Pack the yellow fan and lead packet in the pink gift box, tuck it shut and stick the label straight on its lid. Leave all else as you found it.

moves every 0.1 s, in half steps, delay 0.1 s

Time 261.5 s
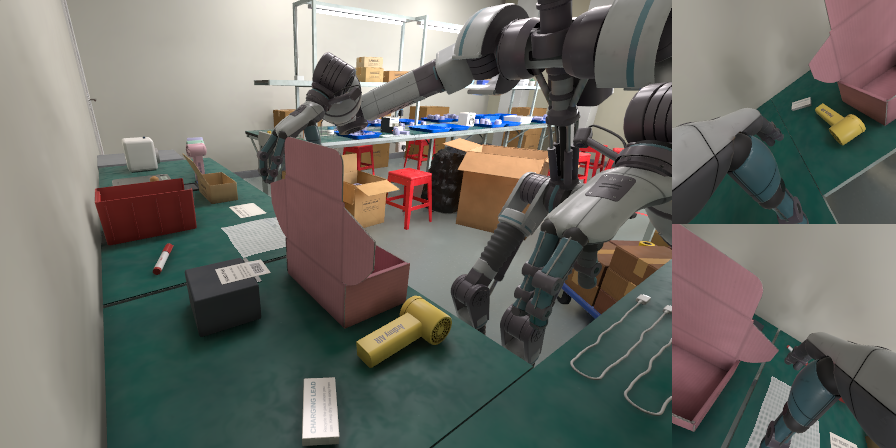C522 R476545449500600501413501450119t521486652i530630654m506630655e512520573 L575558340501600500586500550119t521514652i530370654m506370654e684573375

hold
R500492500e497488503 L499492499e504490493
R499476499e496462504 L499478499e513470485
R499454499499500501500e496434507 L499458499499500501500e519446479
R499440499499500501500e497422508 L499444499e520432478
R500432500499500501500e500418506 L500434500500500503500e517428475
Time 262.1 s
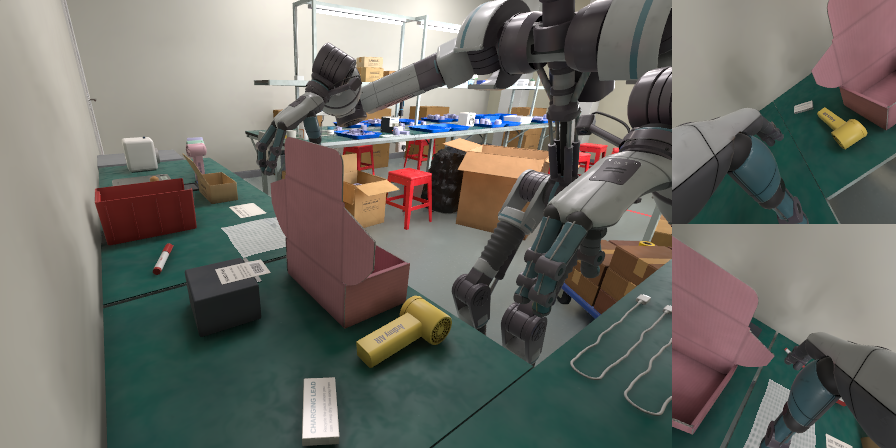C522 R476539448500600500413500450119t521486652i530630654m506630655e512513574 L574552339500600499586501550119t521513652i530370654m506370654e685567372

R500442500499500501500e503426506 L500442500e516434485
R500450500e507434504 L499452501e514440492
R500456500e510438504 L499458501500500500500e513442496
R500456500e511436503 L499456499e514440497
R501462501e513434504 L501460499e517438497
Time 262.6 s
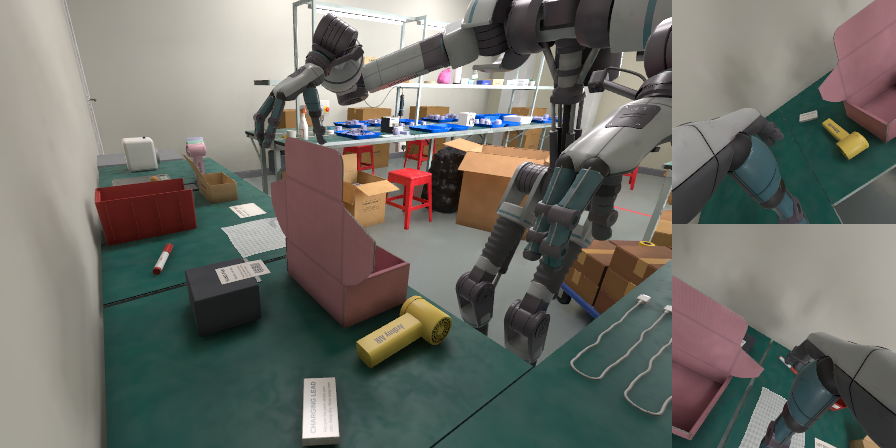C522 R476524448499600500413499450119t521486652i530630654m506630655e512495575 L574537339499600499586502550119t521513652i530370654m506370654e689550368

R503474500e515438504 L503470503e521440499
R503492500501500499500e517448503 L506488503503500497500e525446503
R503512503503500497500e513474502 L504508501e521468502
R501512501
L500510503
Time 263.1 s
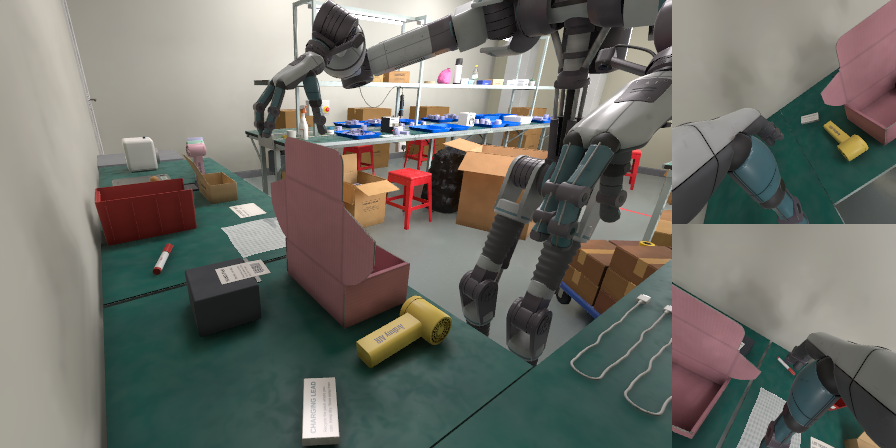C522 R477522449500600501413501450119t521486652i530630654m506630655e516481576 L575535340501600500586499550119t521514652i530370654m506370654e695536368

R497492497 L497490500499500501500
hold
hold
R503498500499500499500 L500498500
R504498496497500497500
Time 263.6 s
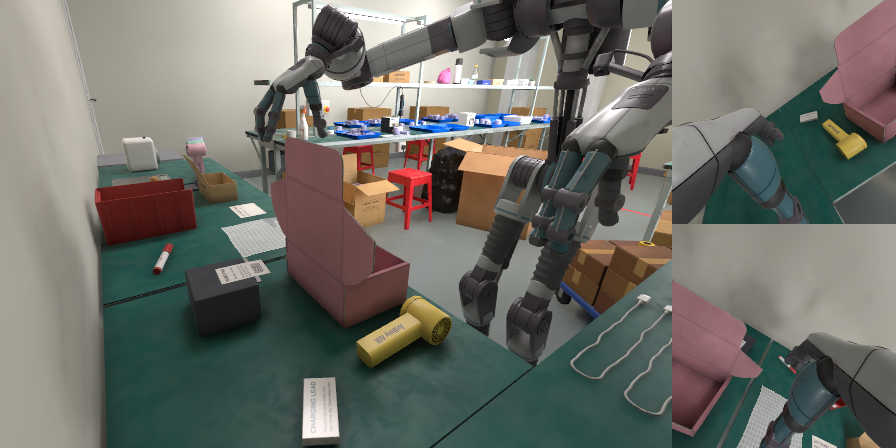C522 R477521449500600501413501450119t521486652i530630654m506630655e516481576 L575534340500600500586500550119t521514652i530370654m506370654e695537368

R509502494496500493500
R513504493493502490500e500496503
R517506492490504487500e501494507
R523508489489504483500e501496507
R528510486488504479500e503500506
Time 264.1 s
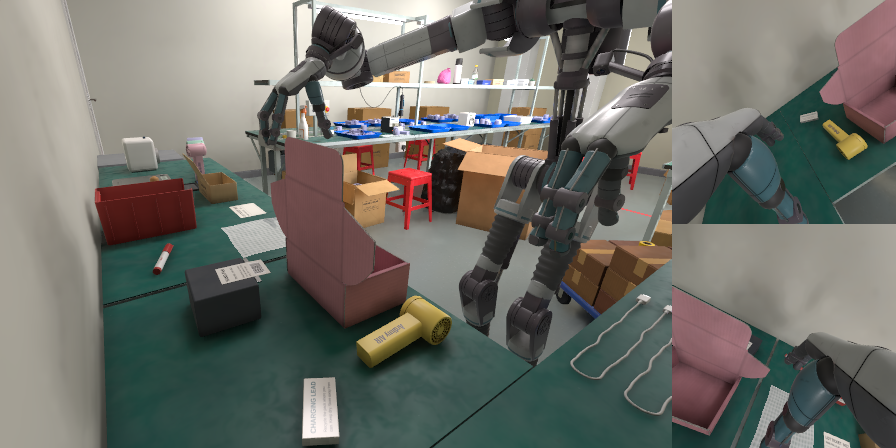C522 R480523447508600495413505452119t521486652i530630654m506630655e516481576 L575534340500600500586500550119t521513652i530370654m506370654e694537368

R530510485485506476500e503500509
R534506484482508473500e504498510
R538506482481510469500e504498513
R543502481481510466500e505498511
R546500478479512462500e505498511
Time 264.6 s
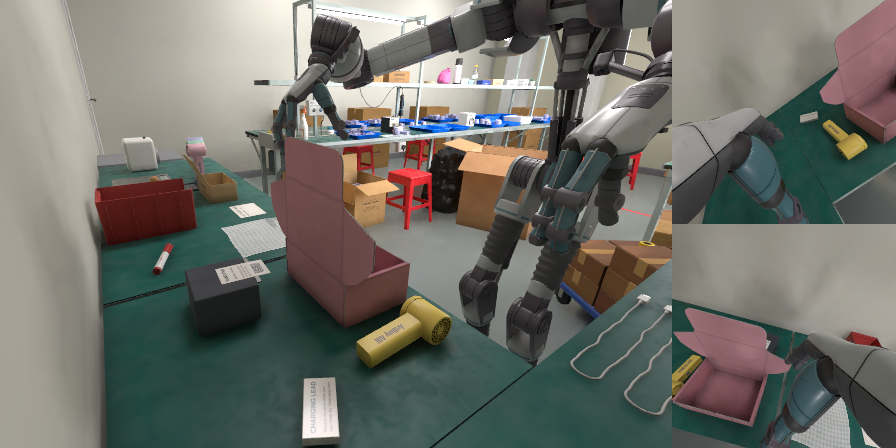C522 R490525442531593480412519456119t521486652i530630654m506630655e517481578 L575534340500600500586500550119t521513652i530370654m506370654e694537368

R546494475477516459500e505498514
R544490477475520454500e505498517
R543484478475522449500e505498517
R540476478475522446500e508496517
R537472478475526443500e508496517
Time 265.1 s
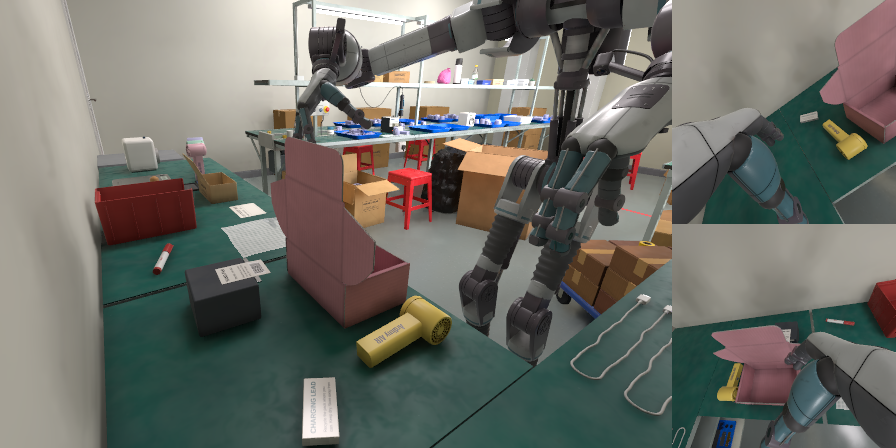C522 R503521434558568455419545463119t521486652i530630654m506630655e518480582 L575534340500600500586500550119t521514652i530370654m506370654e694537368

R531464478477528439500e508496517
R523460481477532436500e507498518
R510450479477534433500e507496518
R500448480478536429500e507498518
R490442481477538425500e508496517
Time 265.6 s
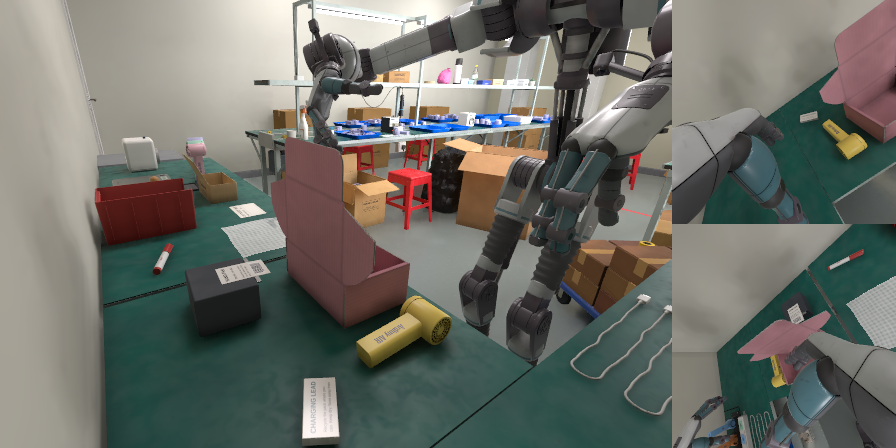C522 R509507427565514425448580471119t521486652i530630654m506630655e520479587 L575534340500600500586500550119t521514652i530370654m506370654e694537368

R478442486479542423500e510496519
R465438490479544420500e510494519
R455438494479544418500e508494517
R442442498479544415500e507496516
R433450503479544412500e505496514
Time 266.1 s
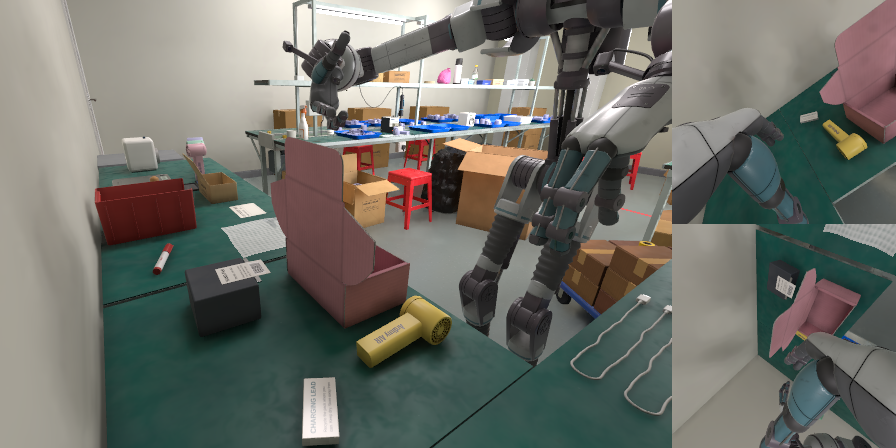C522 R500491423528468410496594465119t521486652i530630654m506630655e522478590 L575534340500600500586500550119t521514652i530370654m506370654e695536368

R426460510480544408500e505494514
R422472517482544406500e507494513
R419484523482544406500e507494513
R420502530482544406500e507494513
R423518536483544408500
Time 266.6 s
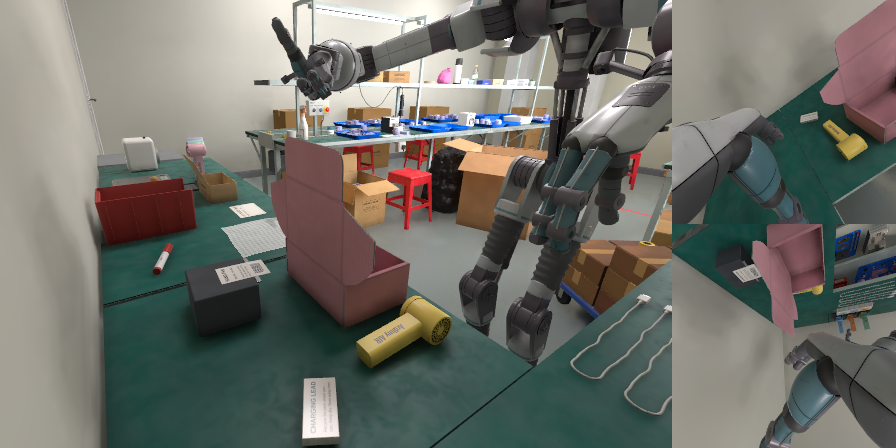C522 R477483427458459419547566442119t521486652i530630654m506630655e524476594 L575533340500600500586500550119t521514652i530370654m506370654e694536368

R427528540483544411500
R431538541483542413500
R440546544484540415500
R446548547486540419500e503496509
R454550547487540423500e504500507
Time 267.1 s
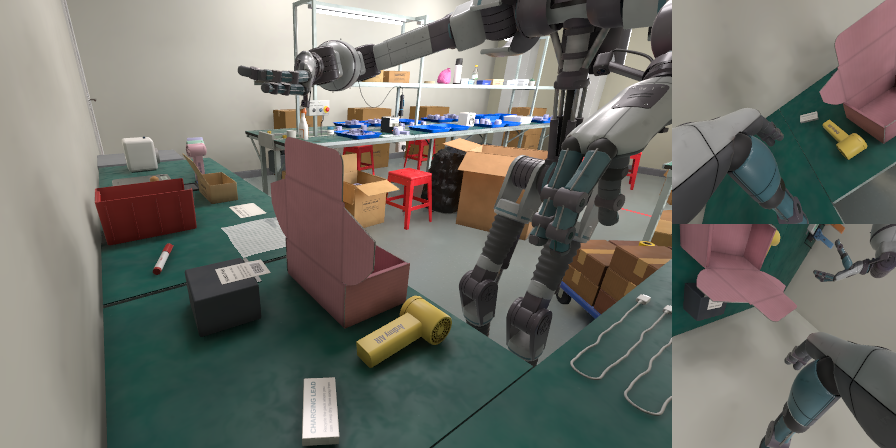C522 R456495441413507452549509413119t521486652i530630654m506630655e525474597 L575534340500600500586500550119t521514652i530370654m506370654e694536368

R463556545487538426500e503500506
R471550542487536432500e501496504
R480554542488534433500e501498504
R488550539490532438500e503500503
R495546535490532440500
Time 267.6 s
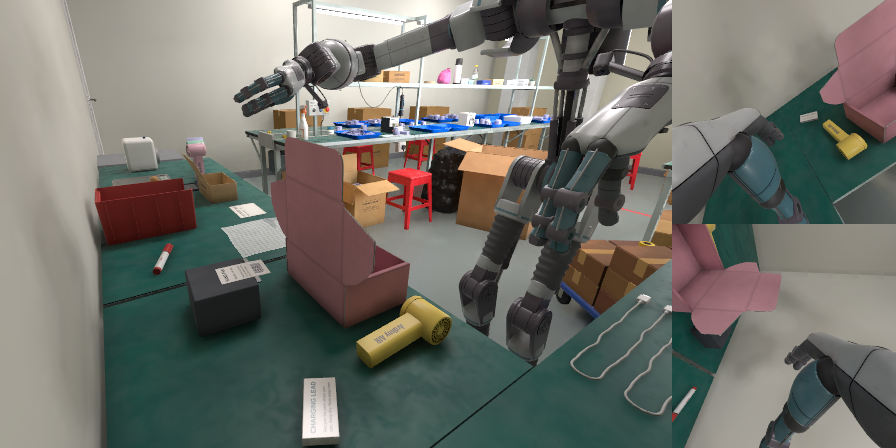C522 R449511453421557476514478404119t521486652i530630654m506630655e526474598 L575534340500600500586500550119t521513652i530370654m506370654e694537368

R502544531491530442500
R508542528492528446500
R511534526494524450500
R515532524494522453500
R518526521494522456500
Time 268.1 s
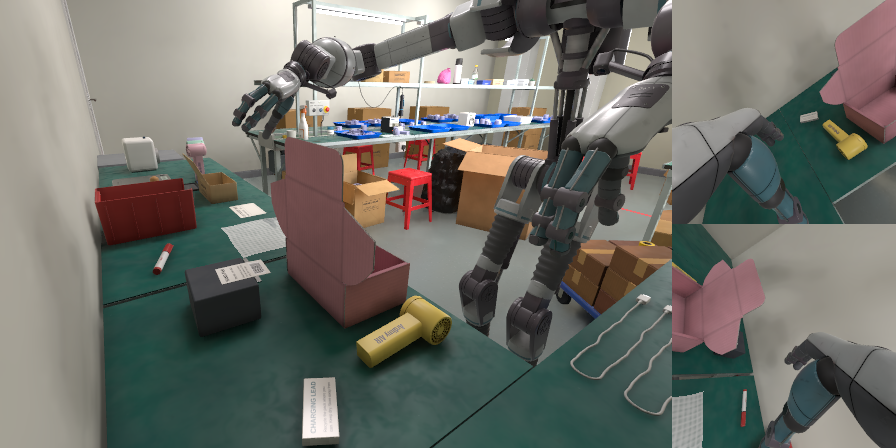C522 R452522460448584486481472406119t521486652i530630654m506630654e526474598 L575534340500600500586500550119t521514652i530370654m506370654e694536368

R521524519496520459500e501506501
R520520514498518463500
R520518512498516466500
R518510510498514472500
R517508509498510475500
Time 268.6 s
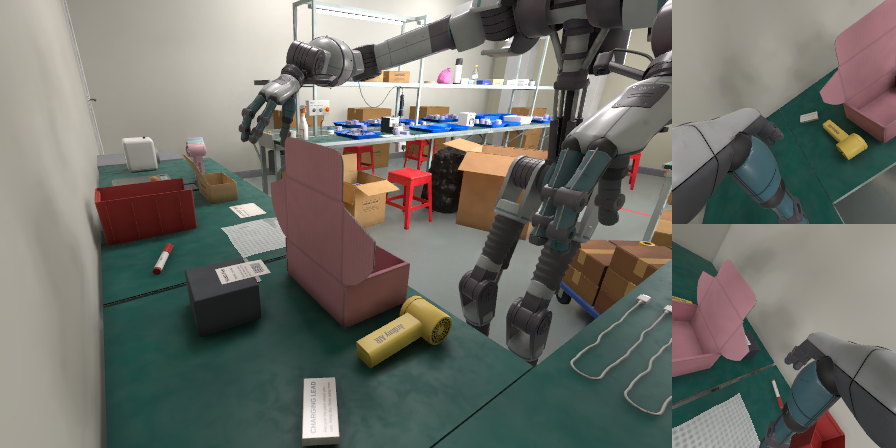C522 R458527465477597489457479412119t521486652i530630654m506630654e526474599 L575533340500600500586500550119t521514652i530370654m506370654e694537368

R515508507497508480500
R511506506499508484500
R510504504499506487500
R507502502500504492500
R504502501500502494500
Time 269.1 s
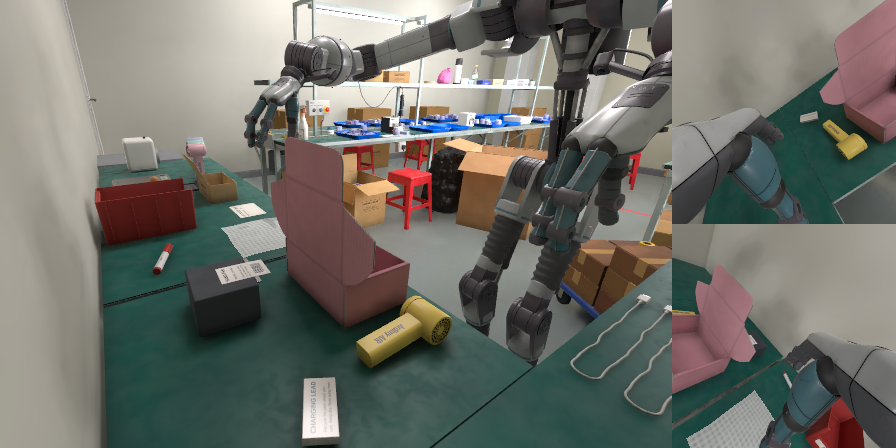C522 R462529466491599488448485416119t521486652i530630654m506630654e527474599 L575534340500600500586500550119t521513652i530370654m506370654e694537368

hold
hold
hold
R499526487t500502501i500498501m500497500 L466518494500504500500t500498501i500502501m500503500
R495554474t500506501i500494501m500494500 L432536488500508500500t500494501i500506501m500506500
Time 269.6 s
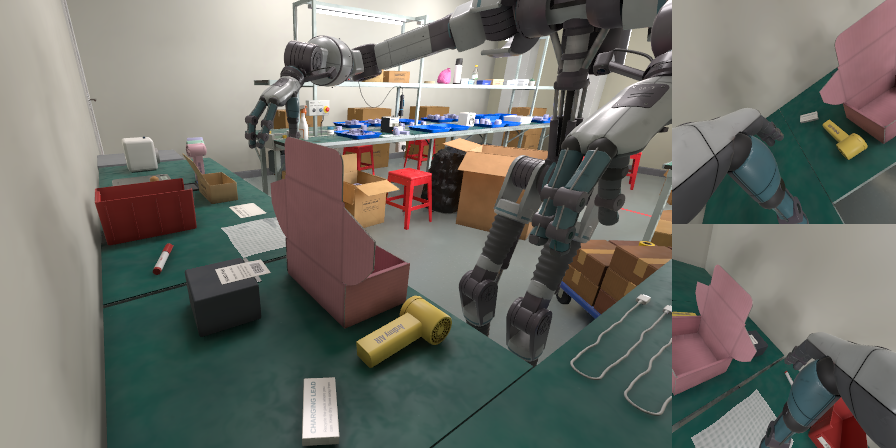C522 R463530466493599488448486416119t521487652i530629654m506630654e526475598 L573534339500600500587500550119t521513652i530371654m506371654e693537367

R492580463t500509501i500491501m500491500 L405554483501512499500t500491501i500509501m500509500
R489582460t500510501i500490500m500490500 L394556480500516500500t500490501i500510500m500510500
R493572465500500503500t500510500i500491500m500489500 L387556481499518501500t500490500i500509500m500511500
R498556475t500510500i500491500m500489500 L390556481499520501500t500490500i500509500m500511500
R499528487t500510500i500490500m500489500 L390554481500522503500t499500500i500501500m500501500
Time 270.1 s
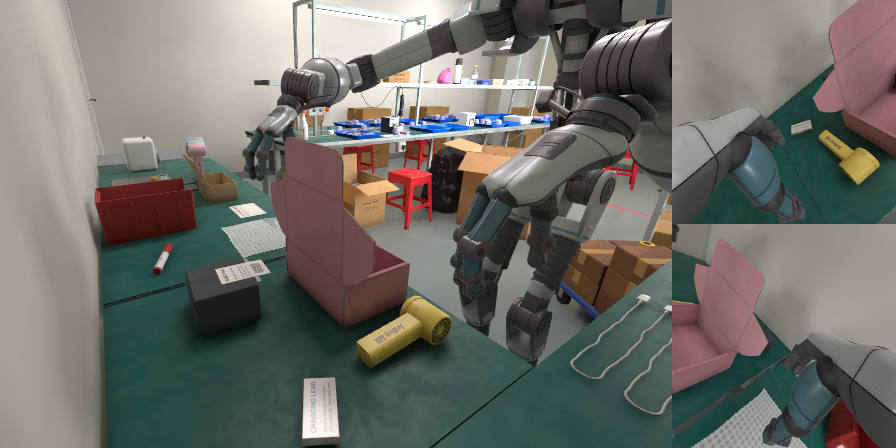C522 R461548457493599489448486416094t522501653i530615655m506615654e524484591 L549547335502600500592498539094t522499653i530385655m506385654e677537366

Rt500511500i500489500m500489500 L390554481500522503500t500493500i500506500m500503500
Rt500511500i500489500m500489500 L387556481500522503500t500499500i500501500
Rt500510500i500490500m500490500 L387556481500522503500t500497500i500504500m500505500
R500502500t500509500i500490500m500490500 L387556481499520504500t500498500i500501500m500501500
Rt500509500i500489500m500489500 L389556483499520504500t500487500i500508500m500504500
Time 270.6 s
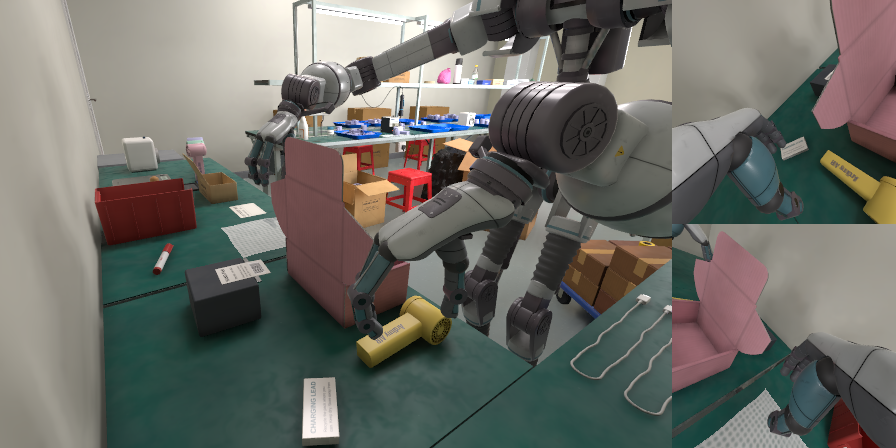C522 R461550456492599488448486416061t522517653i530598655m506598655e524486589 L521562331502600501598498520084t521494653i530391655m506390654e653534365

Rt500509500i500489500m500489500 L393560481497518503500t500501500i500500499m500501500
Rt500509500i500489500m500489500 L398558482499516501500t500501500i500500499m500501500
Rt500510500i500489500m500489500 L420552486500510503500i500498500
Rt500510500m500489500 L445540492500506503500
Rt500511500i500494500m500495500 L473524495
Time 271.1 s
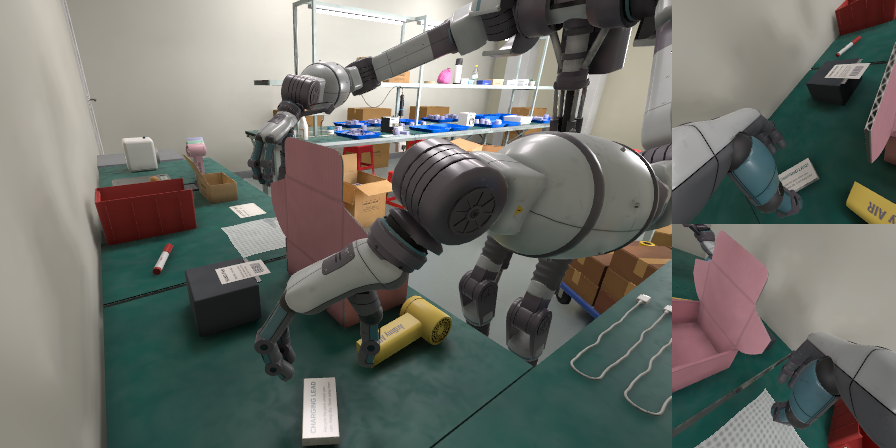C522 R461550456492599488448486416029t522531654i530580655m506580655e524486589 L497576327501600501600499507079t521491654i530392654m506392654e627526367

Rt500500499i500498500m500499500 L490508498497502503500
Rt500506498i500492498m500497499 L500500500
Rt500501500i500498500m500498500
Rt500503501 L500500500
Rt499502501
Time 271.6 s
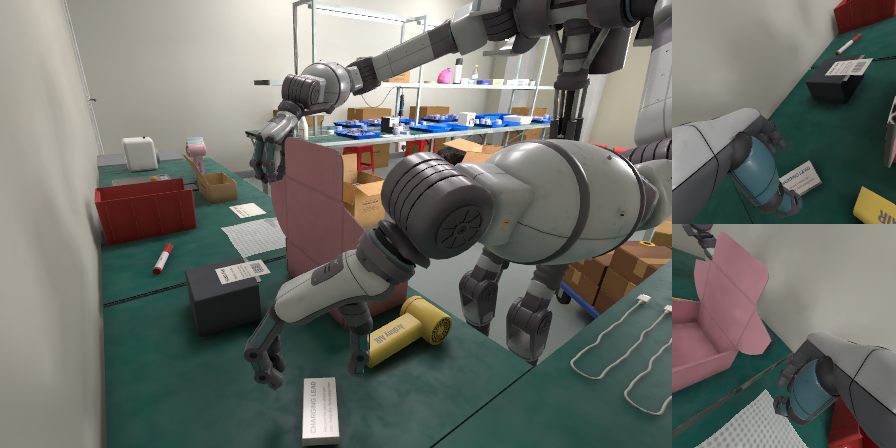C522 R461550456492599488448486416015t522539653i530574654m506575654e524486589 L495578326500600500600500505079t521491654i530393655m506392654e624525368

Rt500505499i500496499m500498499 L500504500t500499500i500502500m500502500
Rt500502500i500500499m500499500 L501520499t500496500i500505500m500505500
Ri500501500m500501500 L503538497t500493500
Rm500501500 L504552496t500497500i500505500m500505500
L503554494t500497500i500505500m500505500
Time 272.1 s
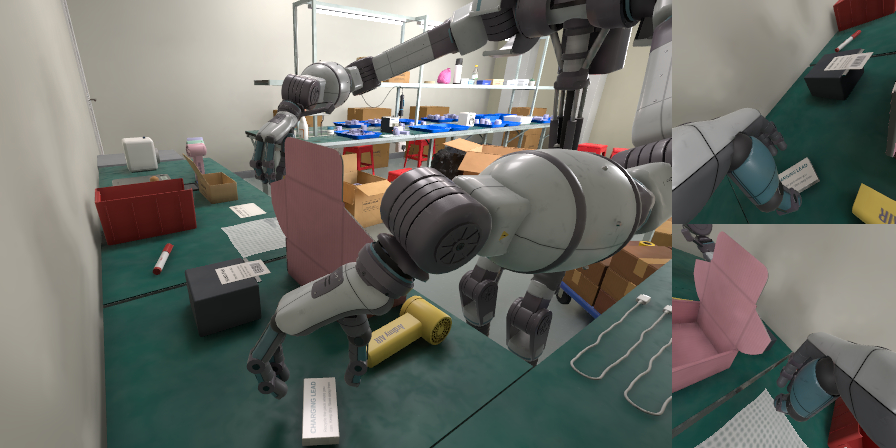C522 R461550456492599488448486416012t522542653i530574654m506575654e524486589 L495583326500600500600500505070t522487654i530397655m506396654e624526369

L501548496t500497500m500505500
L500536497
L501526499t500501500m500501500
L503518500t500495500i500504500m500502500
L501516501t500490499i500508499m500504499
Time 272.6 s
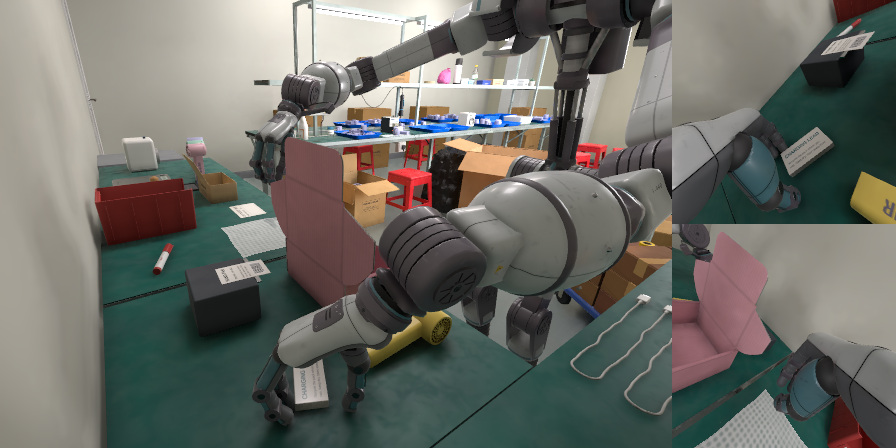C522 R461550456492599488448486416013t522541653i530575655m506575654e524486589 L495592325500600500600500506062t522484654i530402655m506402655e622526371

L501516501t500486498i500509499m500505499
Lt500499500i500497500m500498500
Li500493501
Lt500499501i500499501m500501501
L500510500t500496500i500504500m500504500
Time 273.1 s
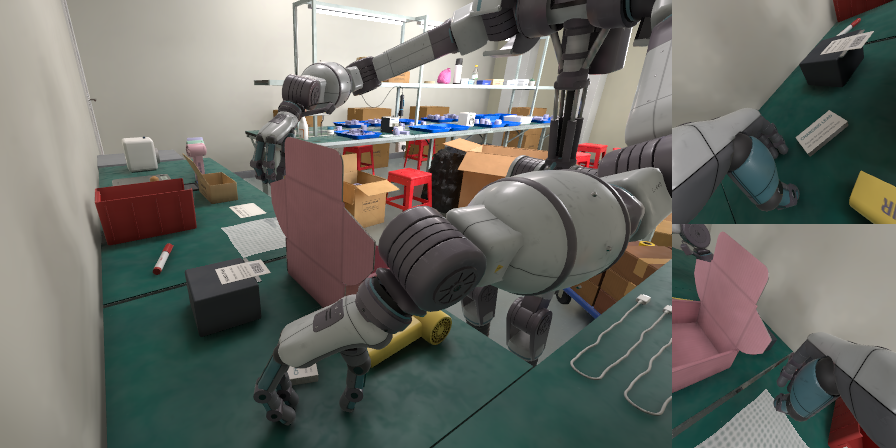C522 R461550457492599488448486416013t522541653i530575655m506575654e524486589 L495592325501600500600499506056t521480653i530406654m506403654e622526371

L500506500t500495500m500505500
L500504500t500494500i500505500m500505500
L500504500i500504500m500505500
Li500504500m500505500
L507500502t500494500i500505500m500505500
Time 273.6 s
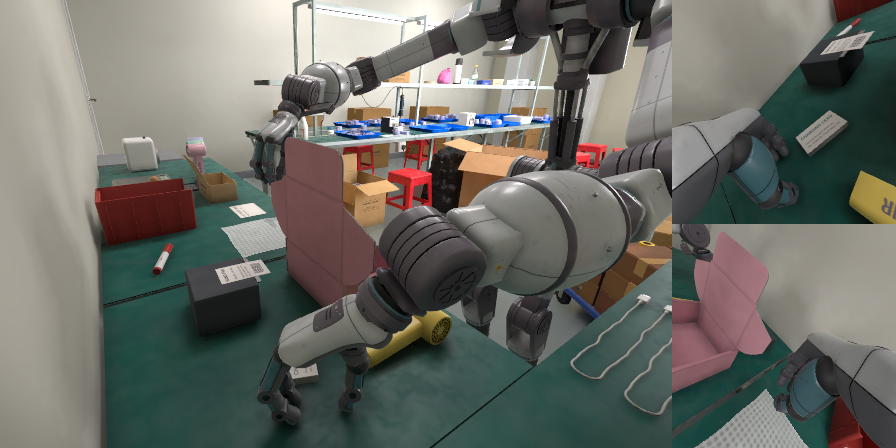C522 R461550456492599488448486416013t522541653i530575655m506575654e524486589 L496592325501600500600499506046t522478654i530412654m506411654e622527371

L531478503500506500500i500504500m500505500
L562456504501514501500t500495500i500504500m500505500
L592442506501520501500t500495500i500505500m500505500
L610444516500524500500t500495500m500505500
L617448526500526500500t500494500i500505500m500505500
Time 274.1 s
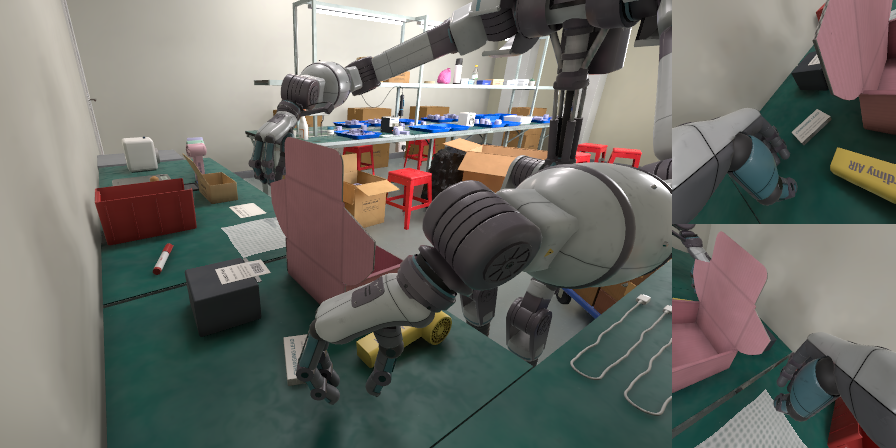C522 R461550456492599488448486416013t522541653i530575655m506575654e524486589 L509583326500600499600500495031t522470654i529418654m506418654e635530367

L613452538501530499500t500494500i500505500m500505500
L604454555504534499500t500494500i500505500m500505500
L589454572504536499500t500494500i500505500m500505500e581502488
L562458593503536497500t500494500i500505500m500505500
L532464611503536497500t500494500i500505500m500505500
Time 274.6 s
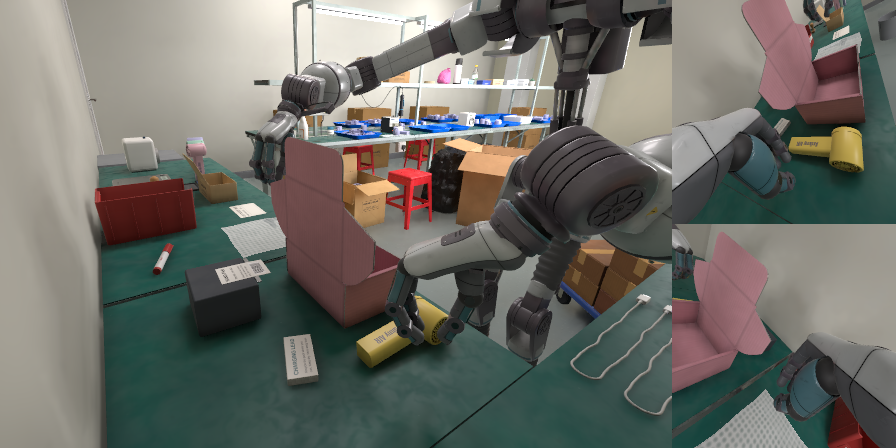C522 R461550456492599488448486416013t522541653i530575655m506575654e524486589 L535571340499600499595500468015t522461654i529426655m506426655e662533361

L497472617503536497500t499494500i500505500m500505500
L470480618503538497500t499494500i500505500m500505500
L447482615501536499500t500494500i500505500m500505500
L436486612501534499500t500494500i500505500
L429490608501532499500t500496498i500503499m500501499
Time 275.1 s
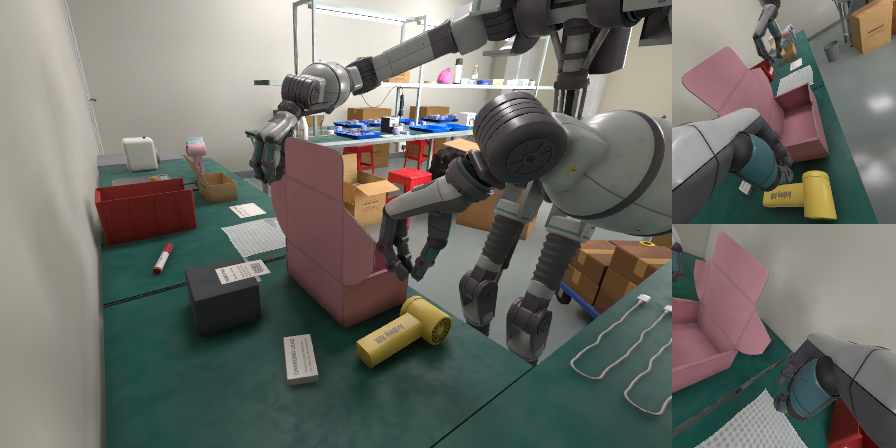C522 R461550456492599488448486416013t522541653i530575655m506575654e524486589 L528564372500600499578499438000t521451654i529434655m506435655e654534364

L425492604501528499500t500493498i500505498m500503499e403502535
L425494595500524500500t501490497i500507498m500503499
L431496584501520501500t501496499i500503499m500501500
L447496563501514501500
L464498543500508500500i500503499
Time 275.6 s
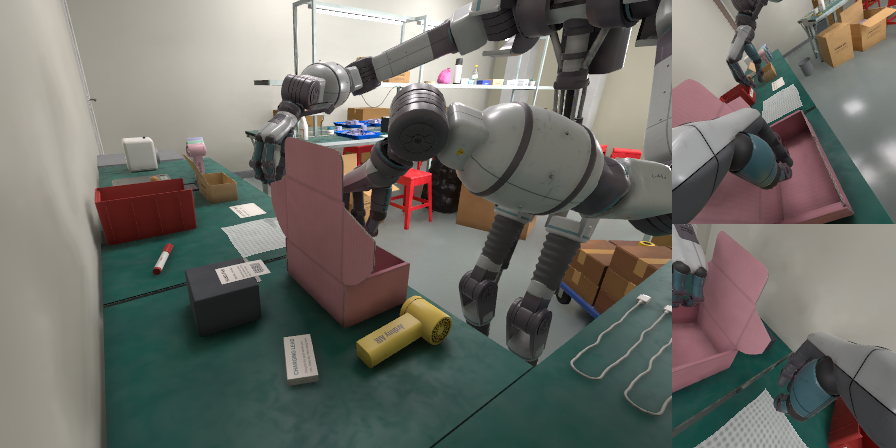C522 R461550456492599488448486416013t522541653i530575655m506575654e524486589 L511563393500600500565500424000t521449653i530435655m506437654e635533371

L483500520
L494498506
L501500499501500501500t500497499
hold
hold
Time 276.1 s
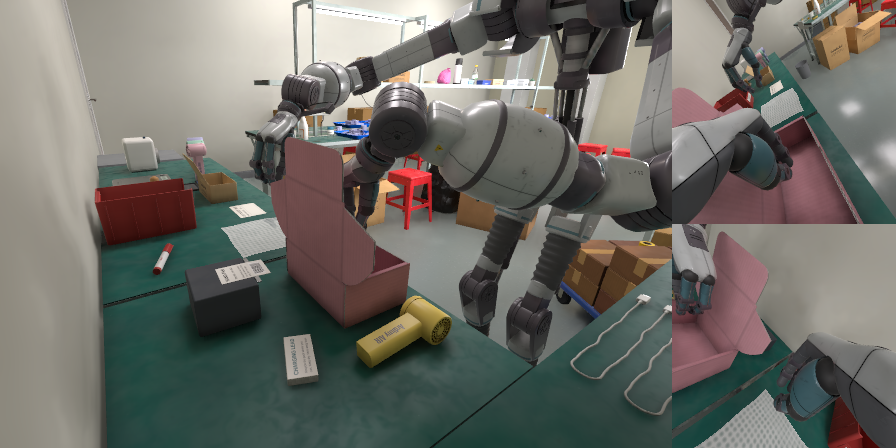C522 R461550456492599488448486416013t522541653i530575655m506575654e524486589 L508563397500600500563500422000t521450653i530435655m506436654e629533374

L509474478500502500500t500498499i500501499m500499500
L519446454499504501500t500515503i501484503m499482504
L526422433499506504500t499542504i501463505m499462505
L532418430499508504500t500555500i500448501m500443500
L532412424499510504500t501545496i499462498
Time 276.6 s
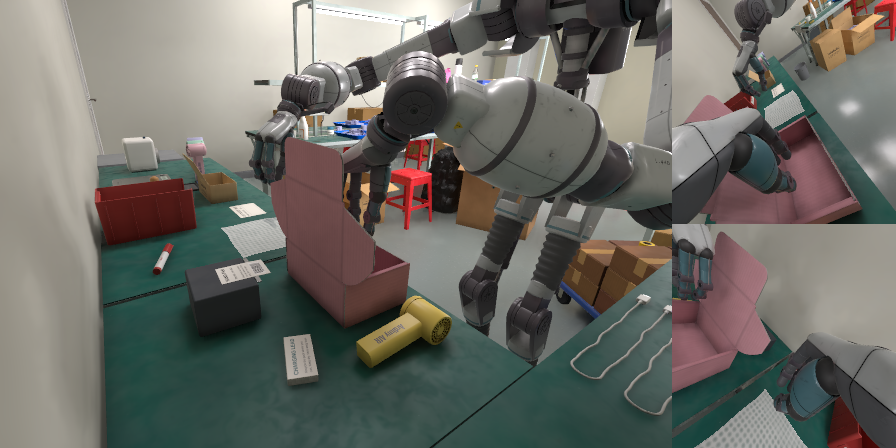C522 R461550456492599488448486416013t522541653i530575655m506575654e524486589 L513549385498600499560500420069t520487657i531398659m505398659e632527366

L529412424499510504500i499475495
L529414421499510504500m500492498
L529414424497512506500
L529414421497512506500
L528416420496512504500
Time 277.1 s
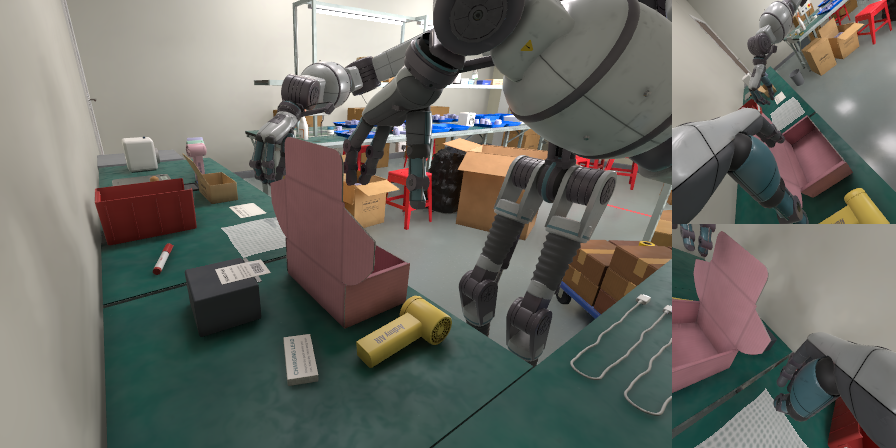C522 R461550456492599488448486416013t522541653i530575655m506575654e524486589 L519528368492600497553502415116t521511653i530377656m506373655e634519356

L527418416496512504500
L522422414497512506500
L517432408497512506500
L508448405497512506500
L489486414497512506500
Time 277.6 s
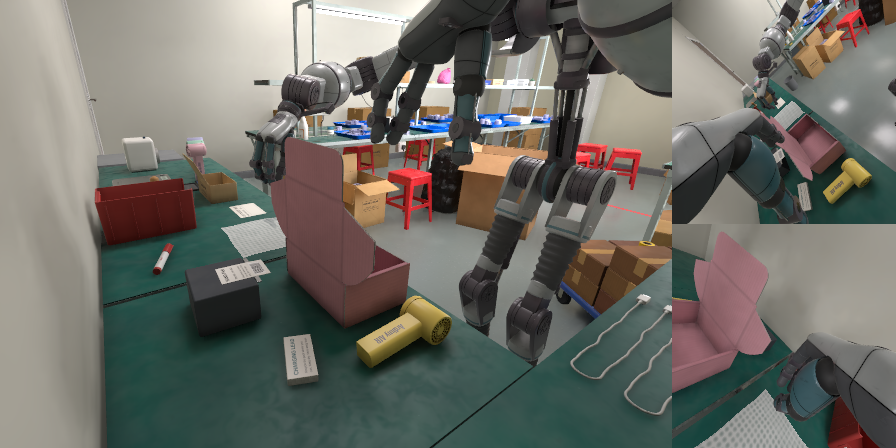C522 R461550456492599488448486416013t522541653i530575655m506575654e524486589 L525509345486599496543502410116t521512653i530377656m506373655e635506346

L470528429497510506500
L454572461496510504500
L446594488496508504500
L445608509496506504500
L447608518496504504500
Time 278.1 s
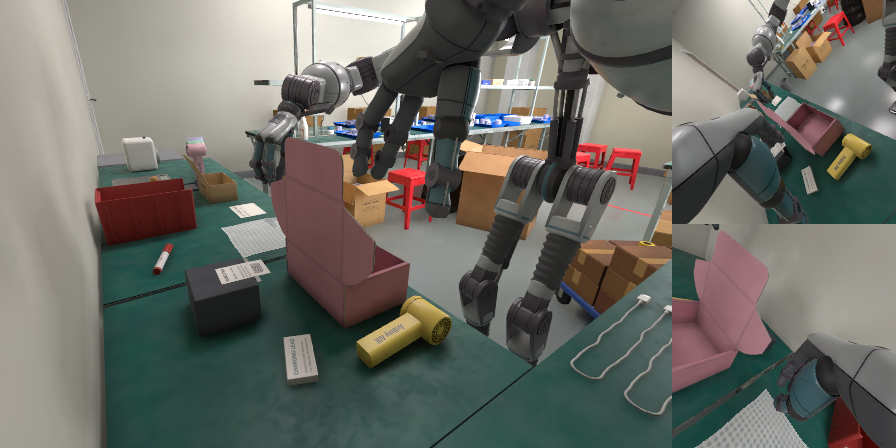C522 R461550456492599488448486416013t522541653i530575655m506575654e524486589 L516522333482598496534503406116t521512653i530377656m506373655e628501346

L449610528497504503500
L449610530
L450610532
L450610535
L451610536
